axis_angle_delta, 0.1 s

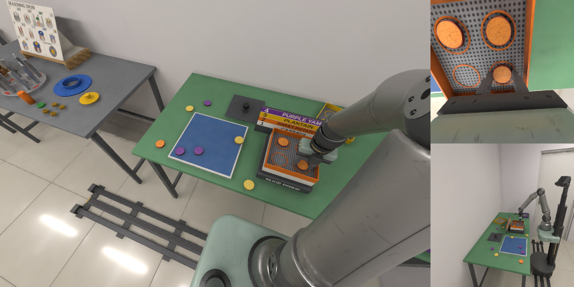R 398 -36 112, 0 0 -100, 0 -100 0, 43. Base. Camera -1 175 687, 53 20 -83, 36 -93 0

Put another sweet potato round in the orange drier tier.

rotation: -0.71 -0.56 -0.43 0.2; gripper: 5.8
base: 0.0 0.0 0.0
